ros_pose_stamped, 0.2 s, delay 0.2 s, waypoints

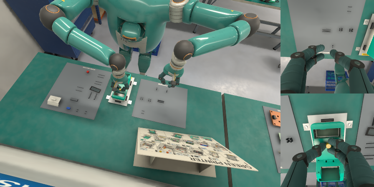R 455 15 71, 0 0 -100, 0 -100 0, 3, tips 0 -11 146, 12 10 147, -12 7 147. L 411 262 168, 0 0 -100, 0 -100 0, 12, tips 0 15 146, 12 -14 147, -12 -14 147. Base. Camera 815 156 761, -46 -3 -89, -21 98 8
right_pose: {position: {x: 0.4547, y: 0.0154, z: 0.0705}, orientation: {x: -1.000, y: 0.002, z: -0.001, w: 0.002}}
right_gripper: {position: 0.0025}
right_thumb: {thumb_x: 0.0000, thumb_y: -0.0112, thumb_z: 0.1461}
right_index: {index_x: 0.0115, index_y: 0.0097, index_z: 0.1471}
right_middle: {middle_x: -0.0115, middle_y: 0.0071, middle_z: 0.1469}
left_pose: {position: {x: 0.4109, y: 0.2616, z: 0.1678}, orientation: {x: 1.000, y: 0.002, z: -0.002, w: 0.002}}
left_gripper: {position: 0.0119}
left_thumb: {thumb_x: 0.0000, thumb_y: 0.0149, thumb_z: 0.1455}
left_index: {index_x: 0.0115, index_y: -0.0141, index_z: 0.1467}
left_middle: {middle_x: -0.0115, middle_y: -0.0140, middle_z: 0.1466}
base: {forward: 0.0000, left: 0.0000, turn_left: 0.000}

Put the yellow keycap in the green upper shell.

right_pose: {position: {x: 0.4547, y: 0.0154, z: 0.0825}, orientation: {x: -1.000, y: 0.002, z: -0.001, w: 0.006}}
right_gripper: {position: 0.0166}
right_thumb: {thumb_x: 0.0000, thumb_y: -0.0166, thumb_z: 0.1461}
right_index: {index_x: 0.0115, index_y: 0.0169, index_z: 0.1470}
right_middle: {middle_x: -0.0115, middle_y: 0.0171, middle_z: 0.1466}
left_pose: {position: {x: 0.4118, y: 0.2606, z: 0.1689}, orientation: {x: 1.000, y: 0.003, z: 0.000, w: 0.000}}
left_gripper: {position: 0.0114}
left_thumb: {thumb_x: 0.0000, thumb_y: 0.0148, thumb_z: 0.1454}
left_index: {index_x: 0.0115, index_y: -0.0144, index_z: 0.1470}
left_middle: {middle_x: -0.0115, middle_y: -0.0135, middle_z: 0.1467}
base: {forward: 0.0001, left: 0.0005, turn_left: 0.000}
